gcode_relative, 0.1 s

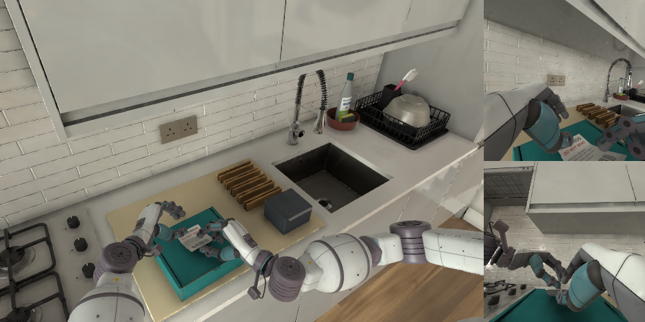R 680 314 116, 65 58 -49, 67 -14 73, 6, tips 22 38 153, 24 75 155, 9 55 92. L 775 351 117, 17 -74 -65, -90 15 -41, 30, tips 21 -33 153, 30 -83 154, 6 -84 154. Camera 128 511 837, 69 -39 -60, -48 -88 2

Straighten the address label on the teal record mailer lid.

T1 G91 G1 X0.0 Y0.0 Z0.0 A0.0 B0.0 C0.0 S6.3
T2 G91 G1 X0.1 Y-3.5 Z-4.1 A0.0 B0.0 C0.0 S30.2
